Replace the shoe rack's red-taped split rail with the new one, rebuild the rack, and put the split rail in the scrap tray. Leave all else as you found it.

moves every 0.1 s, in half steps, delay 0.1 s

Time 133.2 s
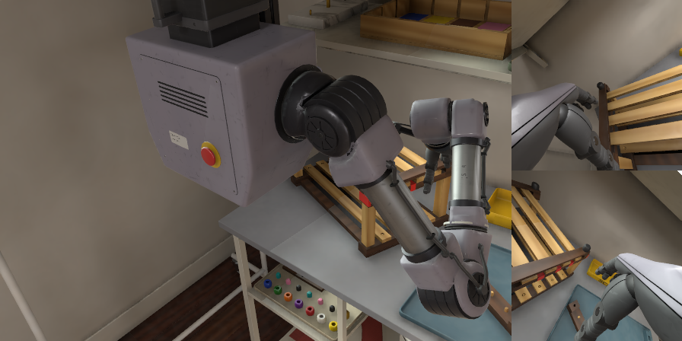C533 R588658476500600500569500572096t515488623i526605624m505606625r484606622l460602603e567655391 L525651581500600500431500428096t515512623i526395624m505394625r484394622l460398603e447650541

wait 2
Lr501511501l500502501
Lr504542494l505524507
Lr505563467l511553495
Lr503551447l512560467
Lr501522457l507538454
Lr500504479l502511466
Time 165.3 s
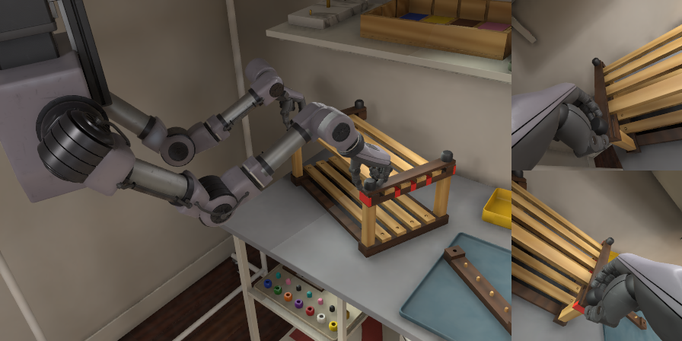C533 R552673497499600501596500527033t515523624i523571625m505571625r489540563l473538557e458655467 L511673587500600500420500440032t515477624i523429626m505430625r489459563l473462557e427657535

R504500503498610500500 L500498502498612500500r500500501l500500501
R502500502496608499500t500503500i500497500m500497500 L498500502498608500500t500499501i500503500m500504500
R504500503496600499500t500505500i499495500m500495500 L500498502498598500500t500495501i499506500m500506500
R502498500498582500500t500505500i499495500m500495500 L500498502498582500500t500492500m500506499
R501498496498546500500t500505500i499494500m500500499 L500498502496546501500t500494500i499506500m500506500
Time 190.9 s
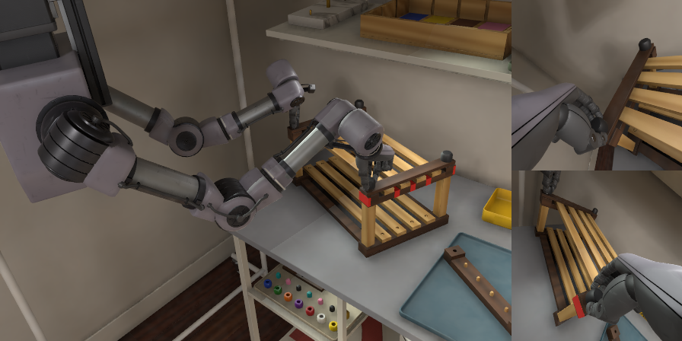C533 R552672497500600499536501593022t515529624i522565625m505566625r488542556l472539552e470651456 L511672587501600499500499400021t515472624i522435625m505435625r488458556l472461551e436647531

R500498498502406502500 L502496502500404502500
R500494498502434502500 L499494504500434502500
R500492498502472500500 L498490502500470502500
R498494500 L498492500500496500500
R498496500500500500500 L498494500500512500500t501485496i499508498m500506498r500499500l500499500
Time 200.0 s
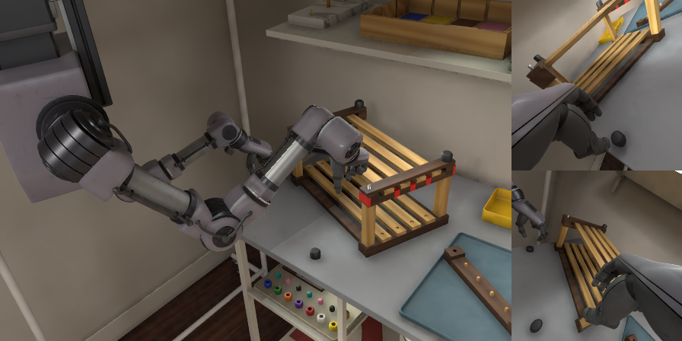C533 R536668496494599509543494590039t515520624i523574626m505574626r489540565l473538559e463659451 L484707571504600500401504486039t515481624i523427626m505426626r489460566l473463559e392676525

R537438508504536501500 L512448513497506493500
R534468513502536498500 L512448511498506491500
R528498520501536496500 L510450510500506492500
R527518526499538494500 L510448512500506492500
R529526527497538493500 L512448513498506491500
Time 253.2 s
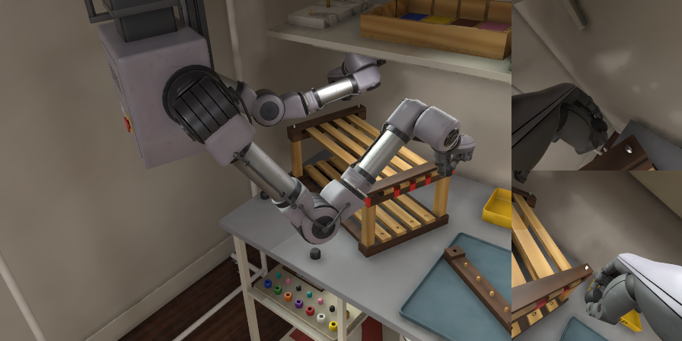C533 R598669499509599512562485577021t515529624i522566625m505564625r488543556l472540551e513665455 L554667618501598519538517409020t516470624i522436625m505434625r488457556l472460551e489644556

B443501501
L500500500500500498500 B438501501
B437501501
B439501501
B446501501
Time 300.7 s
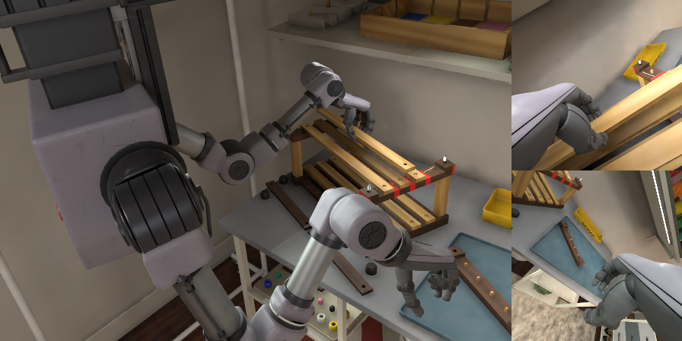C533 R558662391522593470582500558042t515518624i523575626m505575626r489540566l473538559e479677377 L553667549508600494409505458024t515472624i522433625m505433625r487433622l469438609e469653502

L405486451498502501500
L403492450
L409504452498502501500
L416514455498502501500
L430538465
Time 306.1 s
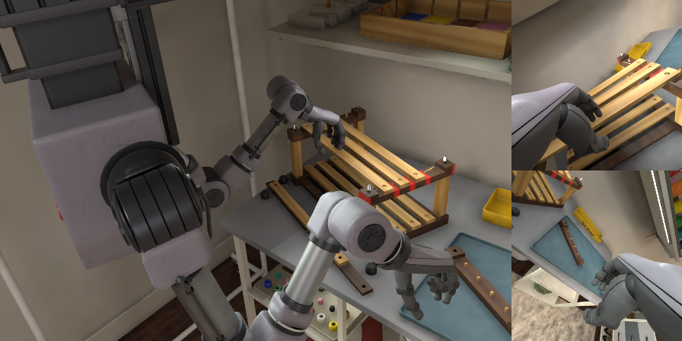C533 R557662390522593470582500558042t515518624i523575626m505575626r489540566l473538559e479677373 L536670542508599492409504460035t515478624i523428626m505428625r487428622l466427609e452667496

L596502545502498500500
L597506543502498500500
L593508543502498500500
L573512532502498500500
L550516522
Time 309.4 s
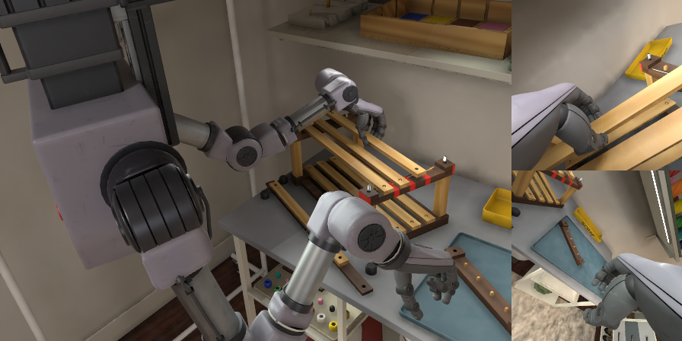C533 R557662390522593470582500558042t515518624i523575626m505575626r489540566l473538559e479677373 L565675556507600494409504458025t515474624i522435626m505434625r488434622l469439610e474646506

L487492493
L469486484
L445478473
L424470464
L414464457
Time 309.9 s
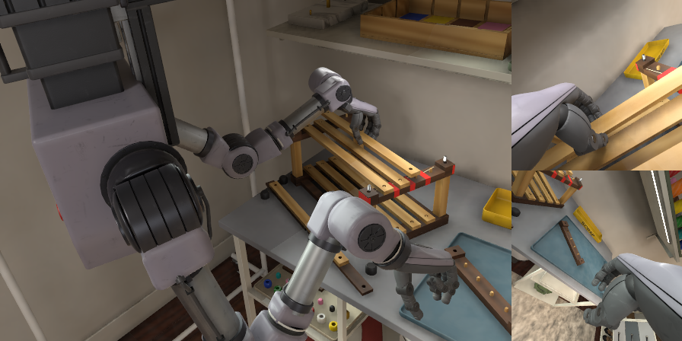C533 R557662390522593470582500558042t515518624i523575626m505575626r489540566l473538559e479677373 L559673552507600494409504458025t515474624i522435626m505434625r488434622l469439610e470651503

L408464455
L406472453498502500500
L407482451
L407496451
L412512454500502502500
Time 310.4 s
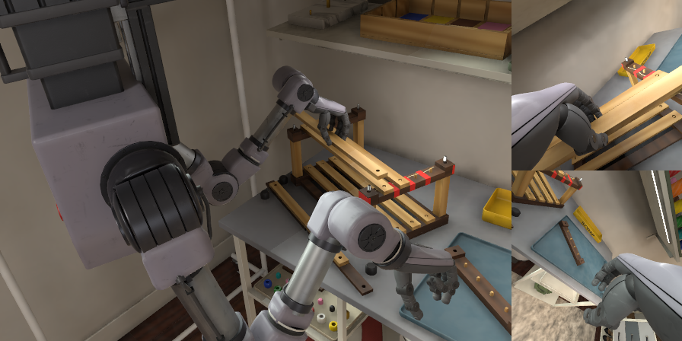C533 R557662390522593470582500558042t515518624i523575626m505575626r489540566l473538559e479677373 L535665540509599494409505458025t515474624i522435626m505434625r488434622l469439610e456665495

L432540465
L452566476
L468588486
L479602493498500500500
L482610496
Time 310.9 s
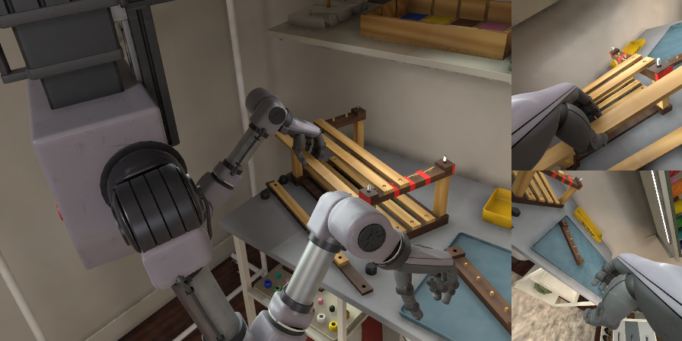C533 R557662390522593470582500558042t515518624i523575626m505575626r489540566l473538559e479677373 L519677532508599494409505459025t515474624i522435626m505434625r488434622l469439610e439674486

L484610498
L484606498
L484602496
L487590495
L492570498
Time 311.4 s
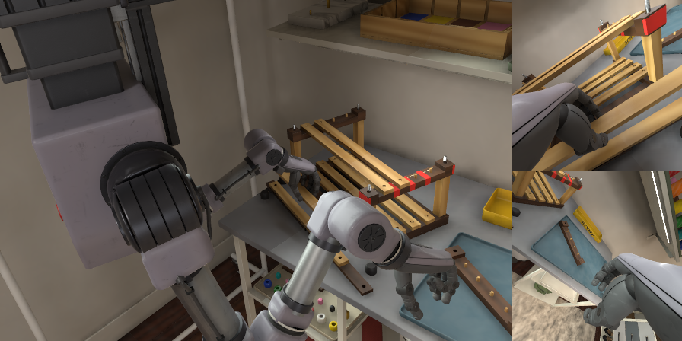C533 R557662390522593470582500558042t515518624i523575626m505575626r489540566l473538559e479677373 L514706531508599493409504459025t515474624i522435626m505434625r488434622l469439610e423678481

L496542501
L498520501
hold
hold
hold
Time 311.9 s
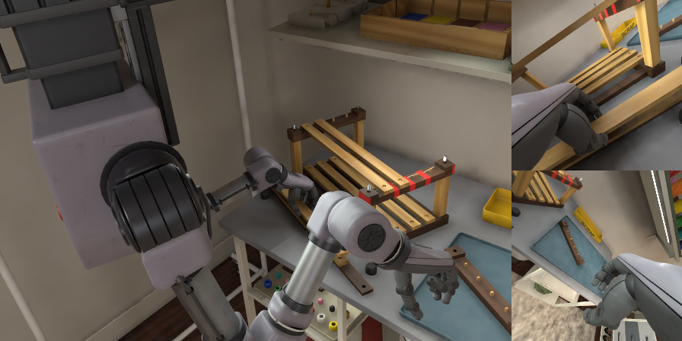C533 R557662390522593470582500558042t515518624i523575626m505575626r489540566l473538559e479677373 L513717531508599493409505459025t515474624i522435626m505434625r488434622l469439610e420679481

hold
L500506498
L500514498500500498500
L500520498
L498522500t502480494i499511497m500505498r500502499
L500516500t501493498i500504499m500502499r500501500
L500508500t500501500i500499500m500499500r500499500
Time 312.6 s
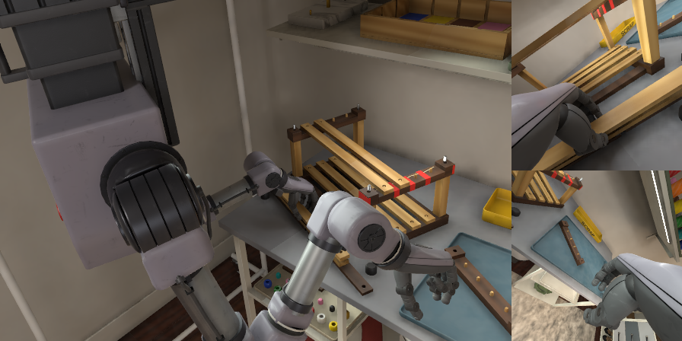C533 R557662390522593470582500558042t515518624i523575626m505575626r489540566l473538559e479677373 L513721531509599493409506459025t515474624i522435626m505434625r488434622l469439610e419679480

Ll500499500
Li500499500m500499500r500499500l500498500
Lt500501500m500499500r500499500
Lt500502500i500497500m500497500r500497500l499496500
Lt500506500i501493500m500494500r499494500l498492500
Lt500504500m500495500l498491500
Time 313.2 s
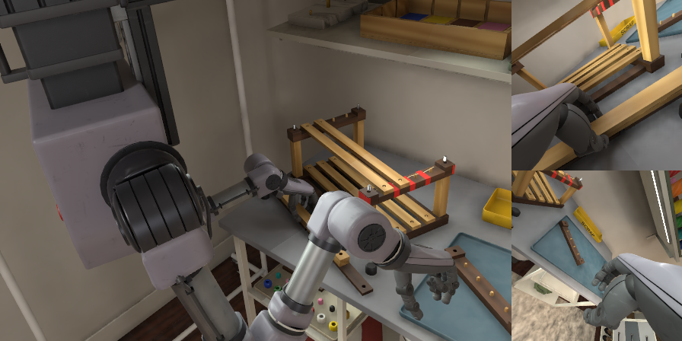C533 R557662390522593470582500558042t515518624i523575626m505575626r489540566l473538559e479677373 L513722531509599493409506459030t515477624i522432626m505431625r487432622l469437610e419679480

Lt500502500i500497500l498491500
Ll499495500
L500496500
L500488500
L500478500
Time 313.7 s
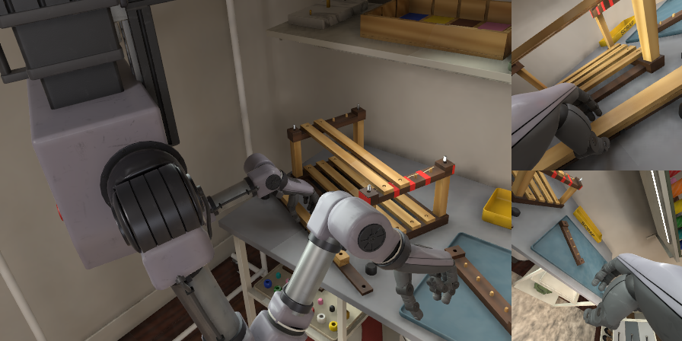C533 R557662390522593470582500558042t515518624i523575626m505575626r489540566l473538559e479677373 L513721531509599493409506459039t515480624i523426626m505427625r487426622l466426610e419679480

L500468500
L502456500
L507446504
L517432508t500498500i500502500m500502500r500501500l500501500
L526412512
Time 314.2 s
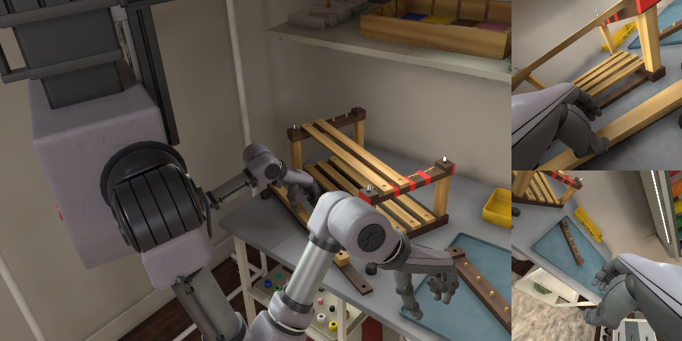C533 R557662390522593470582500558042t515518624i523575626m505575626r489540566l473538559e479677373 L514712531509599493409506459039t515480624i523427626m505427625r487426622l466426610e421679480

L531402516m500501500
L533396518
L535398519500500502500
L537398519
L548412522
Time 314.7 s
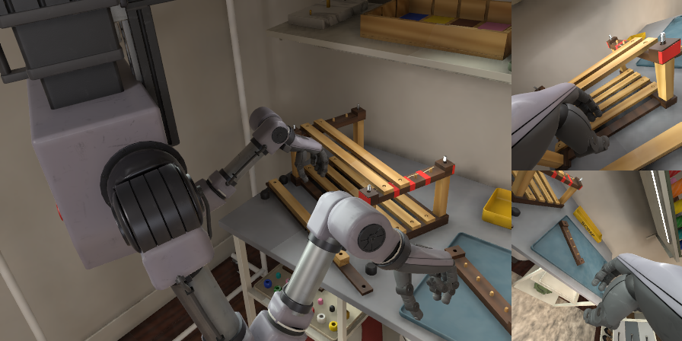C533 R557662390522593470582500558042t515518624i523575626m505575626r489540566l473538559e479677373 L521686535509599493409505459035t515478624i523428626m505428625r487427622l466427610e436675488

L561436529500498502500
L576460535
L589478540
L591494542502500500500
L587504541
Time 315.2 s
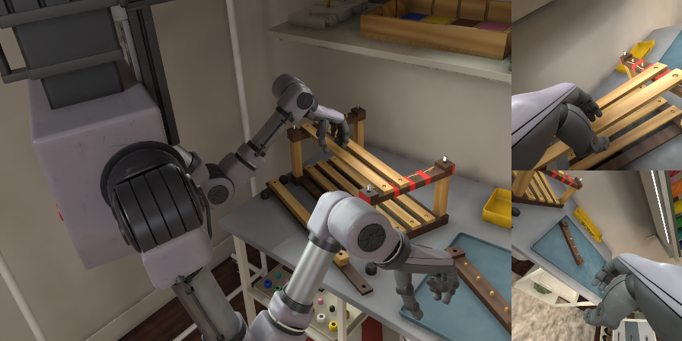C533 R557662390522593470582500558042t515518624i523575626m505575626r489540566l473538559e479677373 L539671543507599493409504458035t515478624i523428626m505428625r487427622l466427610e456664497

L569510531502498500500
L541514518
L519514509
L505510503
hold
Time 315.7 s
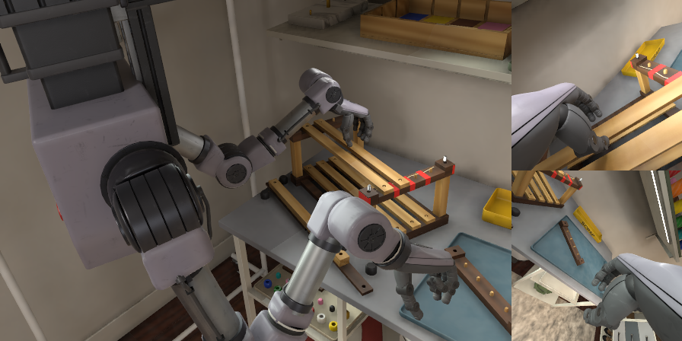C533 R557662390522593470582500558042t515518624i523575626m505575626r489540566l473538559e479677373 L554673550506600493409503458035t515478624i523428626m505428625r487427622l466427610e467655502

hold
hold
hold
L500508500
L500518500
L498526500
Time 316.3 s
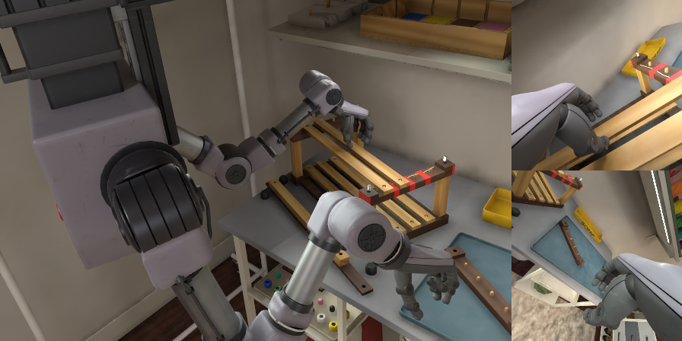C533 R557662390522593470582500558042t515518624i523575626m505575626r489540566l473538559e479677373 L554674550507600494410504458035t515478624i523428626m505428625r487427622l466427610e467655501

L498528500t500498500i500504500m500502500r500502500l500501500
L500524500t500495500i499507500m500505500r500506500l501504500
L500516500t500492500m500509500r501509500l502507500
Lt500495500i500502499m500505500r500505500l502509500
Lt500499500i500504499m500501500r500501500l501505500
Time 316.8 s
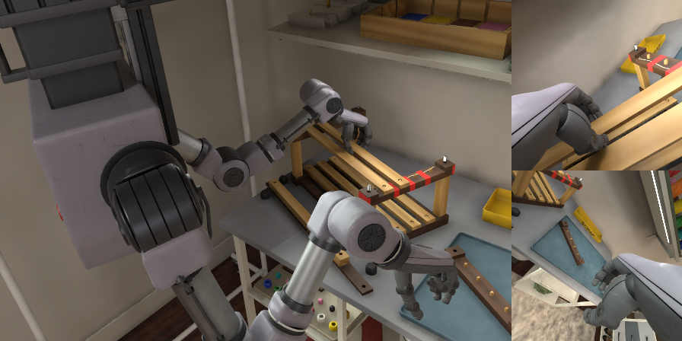C533 R557662390522593470582500558042t515518624i523575626m505575626r489540566l473538559e479677373 L554680550507600494410504458027t515475625i522433626m505433626r487433622l468432610e465657501

Lt501489497i499508498m500501499r500502499l501505500
Lt502479494i499513497m500504498r500503499
Lt503473491i499515495m500507497r500504499
hold
Li499516495m500507497l500502500
L500496500
L500492500
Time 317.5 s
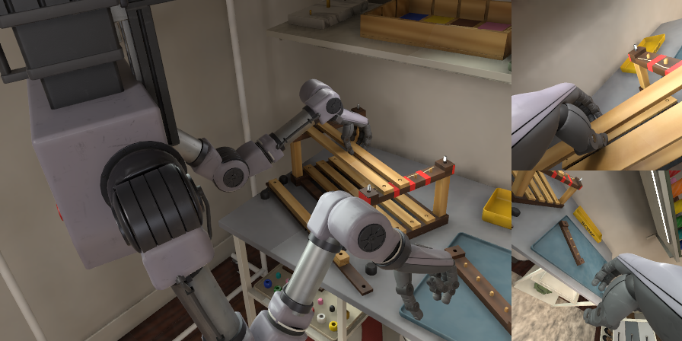C533 R557662390522593470582500558042t515518624i523575626m505575626r489540566l473538559e479677373 L554680550507600494409504458024t515474624i522434625m505434625r487434622l469439610e465657501

L500484500
L500478500
L500480500
L502486500
L500492500
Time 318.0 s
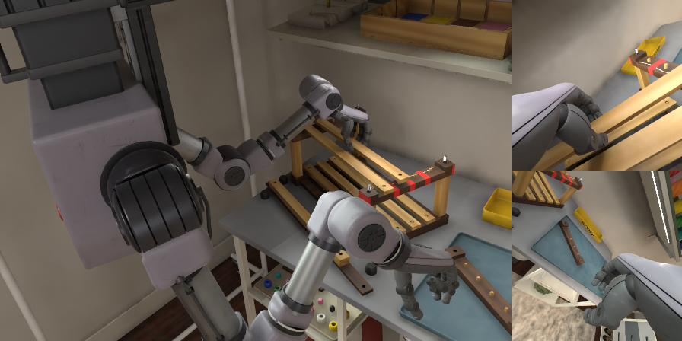C533 R557662390522593470582500558042t515518624i523575626m505575626r489540566l473538559e479677373 L554676550507600494409504458024t515474624i522434626m505434625r487434622l469440610e466656501

hold
L500500500
hold
hold
hold
L485492494
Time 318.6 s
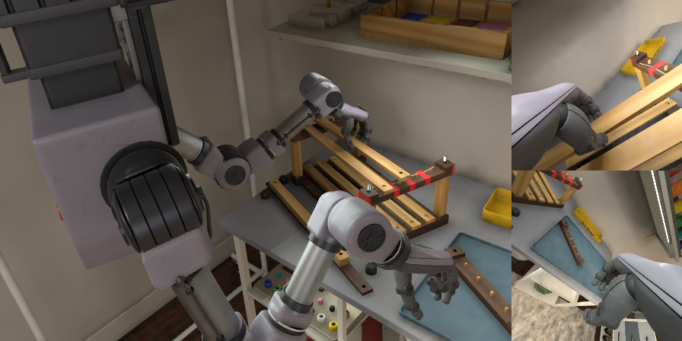C533 R557662390522593470582500558042t515518624i523575626m505575626r489540566l473538559e479677373 L554675550507600494410504458024t515474624i522434626m505434625r488434622l469440610e466656501

L468484486
L444472476
L428462466502502500500
L415460461
L410464456
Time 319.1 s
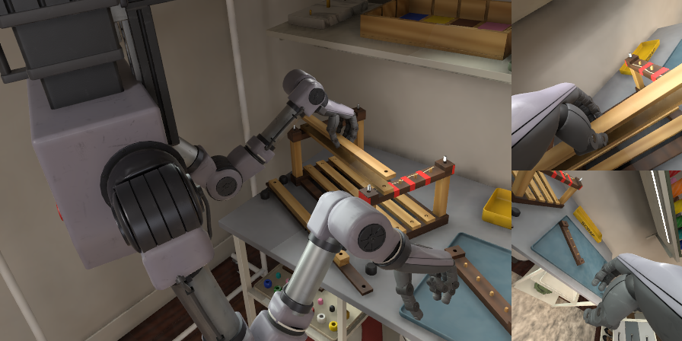C533 R557662390522593470582500558042t515518624i523575626m505575626r489540566l473538559e479677373 L541668544507600495409505458024t515474624i522434626m505434625r488434622l469440610e460661498

L412478456
L416498455501502502500
L429530463
L449560473
L469584484
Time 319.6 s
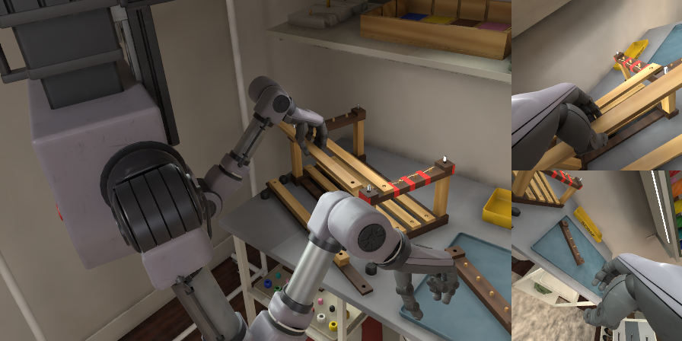C533 R557662390522593470582500558042t515518624i523575626m505575626r489540566l473538559e479677373 L520669534507600496409505459024t515474624i522434626m505434625r488434622l469440610e447671489

L480602489
L483612492
L485610494
L487608495
L487600495
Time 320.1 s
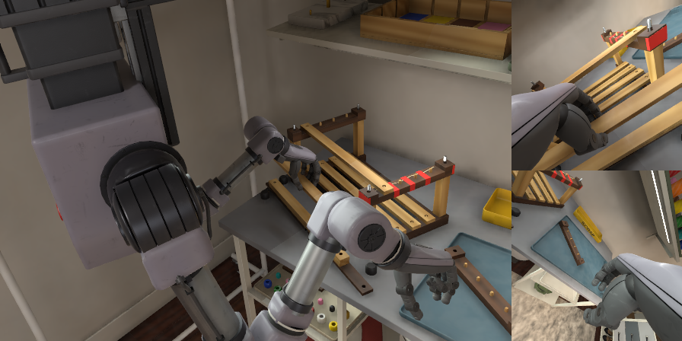C533 R557662390522593470582500558042t515518624i523575626m505575626r489540566l473538559e479677373 L515697531506600496409504459024t515474624i522434626m505434625r488434622l469440610e429677481

L488582497
L492558498
L498532500
L500514500498500500500
hold
